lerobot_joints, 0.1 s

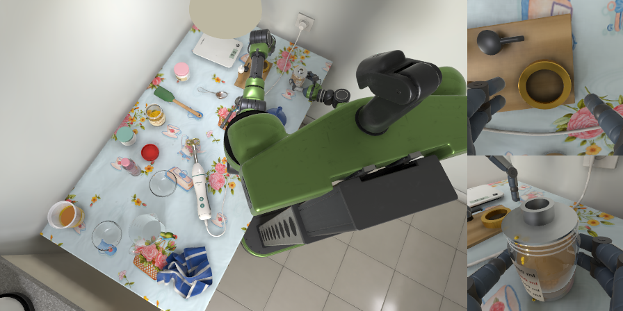R joints 21 -15 100 76 -72 13, 536 -216 52, 92 16 -34, 17 -98 0, 65, tips 0 -41 146, 12 41 146, -12 40 146. L joints -23 37 59 22 -61 145, 672 -75 56, 0 0 -100, 59 -81 0, 91, tips 0 54 146, 12 -53 146, -12 -53 147. Torso joints 584. Base. Camera -118 350 1264, 28 -11 -95, -28 -96 3
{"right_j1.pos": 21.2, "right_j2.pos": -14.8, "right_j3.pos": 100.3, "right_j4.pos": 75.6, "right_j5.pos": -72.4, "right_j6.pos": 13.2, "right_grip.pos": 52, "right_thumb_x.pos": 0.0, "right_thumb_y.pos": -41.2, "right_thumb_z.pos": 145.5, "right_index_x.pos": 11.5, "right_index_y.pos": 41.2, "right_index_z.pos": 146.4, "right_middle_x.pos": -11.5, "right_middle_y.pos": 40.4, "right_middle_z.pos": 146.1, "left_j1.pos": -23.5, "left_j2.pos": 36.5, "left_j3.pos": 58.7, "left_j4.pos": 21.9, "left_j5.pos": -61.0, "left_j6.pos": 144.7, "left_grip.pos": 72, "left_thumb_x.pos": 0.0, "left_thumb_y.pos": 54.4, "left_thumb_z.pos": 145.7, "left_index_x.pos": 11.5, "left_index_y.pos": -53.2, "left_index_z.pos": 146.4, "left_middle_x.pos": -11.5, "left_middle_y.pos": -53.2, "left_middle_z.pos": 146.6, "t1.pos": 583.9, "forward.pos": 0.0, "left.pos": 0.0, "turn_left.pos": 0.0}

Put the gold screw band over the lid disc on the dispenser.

{"right_j1.pos": 21.2, "right_j2.pos": -14.7, "right_j3.pos": 100.2, "right_j4.pos": 75.6, "right_j5.pos": -72.4, "right_j6.pos": 13.2, "right_grip.pos": 40, "right_thumb_x.pos": 0.0, "right_thumb_y.pos": -19.4, "right_thumb_z.pos": 141.6, "right_index_x.pos": 11.5, "right_index_y.pos": 24.2, "right_index_z.pos": 144.4, "right_middle_x.pos": -11.5, "right_middle_y.pos": 24.3, "right_middle_z.pos": 143.3, "left_j1.pos": -23.5, "left_j2.pos": 37.0, "left_j3.pos": 54.3, "left_j4.pos": 22.8, "left_j5.pos": -57.3, "left_j6.pos": 142.9, "left_grip.pos": 72, "left_thumb_x.pos": 0.0, "left_thumb_y.pos": 54.3, "left_thumb_z.pos": 145.8, "left_index_x.pos": 11.5, "left_index_y.pos": -53.6, "left_index_z.pos": 146.5, "left_middle_x.pos": -11.5, "left_middle_y.pos": -53.1, "left_middle_z.pos": 146.7, "t1.pos": 583.8, "forward.pos": 0.0, "left.pos": 0.0, "turn_left.pos": 0.0}
